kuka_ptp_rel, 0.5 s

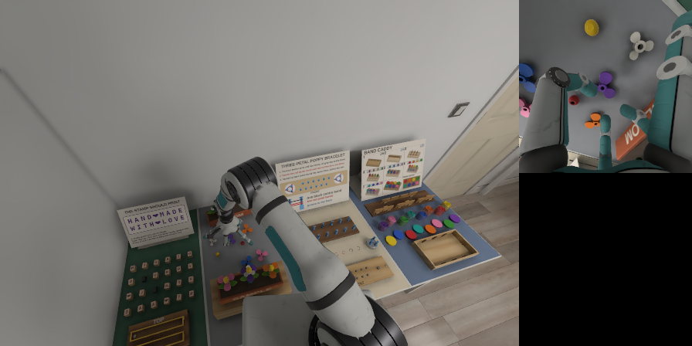R joints -33 66 87 0 27 44, 530 301 41, 0 -1 -100, 98 -19 0, 47, tips 0 -31 133, 113 -37 129, 18 25 133, -18 25 133, -112 -37 130. Torso joints 824. Base. Camera 23 185 1009, 69 -4 -72, -5 -100 0

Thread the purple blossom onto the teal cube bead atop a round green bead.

PTP_REL {A1 -0.01, A2 1.69, A3 -1.02, A4 0.47, A5 -0.69, A6 -2.38}
GRIP(46.8)
